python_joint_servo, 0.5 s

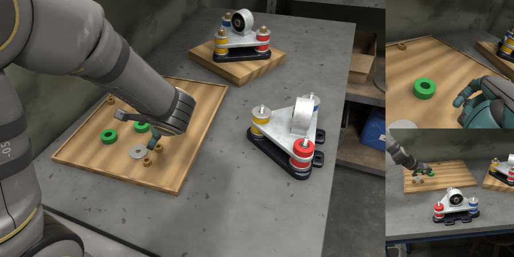R joints 9 7 -2 138 83 32 -88, 412 59 54, -8 39 -92, 98 21 0, 32, tips 13 8 91, 13 70 92, 5 37 62. Torso joints 530. Base. Camera 12 -246 516, 66 34 -67, 41 -91 -6
arm.servo_j([0.150, 0.124, -0.031, 2.410, 1.457, 0.563, -1.530])
arm.gripper.move(0.032)
arm.move_thumb(0.013, 0.008, 0.091)
arm.move_index(0.013, 0.070, 0.092)
arm.move_middle(0.005, 0.037, 0.062)
torso.move(0.530)
base.move(0.000, 0.000, 0.000)

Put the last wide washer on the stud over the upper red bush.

arm.servo_j([0.113, 0.181, 0.020, 2.456, 1.538, 0.596, -1.722])
arm.gripper.move(0.033)
